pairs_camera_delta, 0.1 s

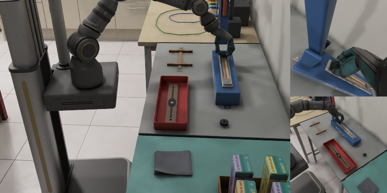R 322 -181 1499, 3 85 53, 94 15 -30, 19, tips 10 24 104, 18 56 105, 4 56 105. Base. Camera 729, -4 -85 -52

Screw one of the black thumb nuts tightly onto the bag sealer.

position x=+1 y=-2 z=+0 rotation rx=-0.2 ry=+10.2 rz=+5.8 grip=-15 thumb thumb_x=+7 thumb_y=+19 thumb_z=-7 index index_x=-1 index_y=-8 index_z=-2 middle middle_x=+0 middle_y=-7 middle_z=-3 | base forward=+0 left=+0 turn_left=+0.0
